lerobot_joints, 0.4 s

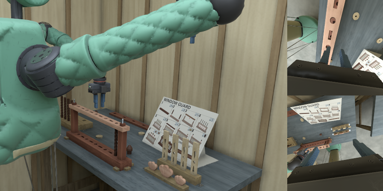R joints 126 47 -102 104 -63 98 -123, 707 -218 623, 0 0 -100, 0 -100 0, 110. L joints 108 50 -118 136 88 -72 -6, 530 171 253, 0 0 -100, 100 0 0, 30. Torso joints 771. Base. Camera -319 -1099 666, 66 72 -22, 74 -67 5
{"right_j1.pos": 126.2, "right_j2.pos": 46.6, "right_j3.pos": -102.2, "right_j4.pos": 104.1, "right_j5.pos": -63.1, "right_j6.pos": 98.1, "right_j7.pos": -123.2, "right_grip.pos": 100, "left_j1.pos": 108.5, "left_j2.pos": 50.5, "left_j3.pos": -118.3, "left_j4.pos": 136.3, "left_j5.pos": 87.8, "left_j6.pos": -71.8, "left_j7.pos": -6.5, "left_grip.pos": 27, "t1.pos": 770.8, "forward.pos": 0.0, "left.pos": 0.0, "turn_left.pos": 0.0}

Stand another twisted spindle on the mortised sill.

{"right_j1.pos": 126.1, "right_j2.pos": 46.6, "right_j3.pos": -102.2, "right_j4.pos": 104.0, "right_j5.pos": -63.1, "right_j6.pos": 98.0, "right_j7.pos": -123.3, "right_grip.pos": 100, "left_j1.pos": 110.9, "left_j2.pos": 63.1, "left_j3.pos": -121.0, "left_j4.pos": 135.2, "left_j5.pos": 87.5, "left_j6.pos": -74.8, "left_j7.pos": -19.9, "left_grip.pos": 27, "t1.pos": 771.3, "forward.pos": 0.0, "left.pos": 0.1, "turn_left.pos": 0.0}
